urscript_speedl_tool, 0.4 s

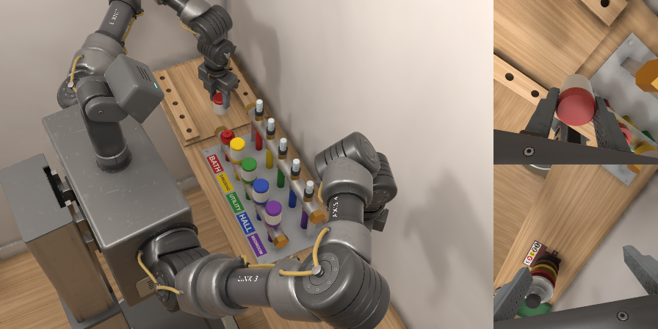R 206 1035 564, 0 100 0, 34 0 94, 110. L -91 1270 1152, 1 100 1, 77 0 -64, 40. Base. Camera 1422, -1 81 59, 100 1 0

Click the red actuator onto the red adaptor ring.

speedl(in_tool([0.000, 0.000, 0.000, 0.00, 0.00, 0.00]), a=5) # right
rq_move(0) # right
speedl(in_tool([-0.132, 0.166, -0.081, -0.01, -0.01, -0.05]), a=5) # left
rq_move(184) # left
set_base([0.000, 0.000, 0.000])
